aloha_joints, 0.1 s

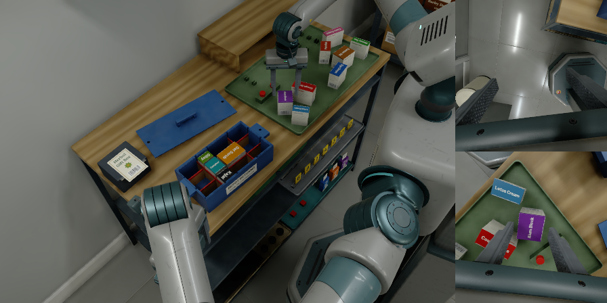R joints 106 56 -112 127 -88 78 -46, 480 -282 97, -1 0 -100, 91 42 -1, 65. L joints 118 82 -90 126 -70 109 -128, 391 449 272, 0 0 -100, 9 -100 0, 128. Torso joints 652. Base. Camera 116 669 1087, 34 -51 -79, -88 -47 -8
[2.057, 1.428, -1.579, 2.198, -1.227, 1.906, -2.228, 1.00, 1.844, 0.976, -1.952, 2.209, -1.535, 1.361, -0.806, 0.51, 0.652, 0.000, 0.000, 0.000]

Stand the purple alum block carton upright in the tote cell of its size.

[2.057, 1.428, -1.579, 2.198, -1.226, 1.906, -2.227, 1.00, 1.828, 0.981, -1.956, 2.207, -1.551, 1.345, -0.811, 0.48, 0.652, 0.000, 0.000, 0.001]
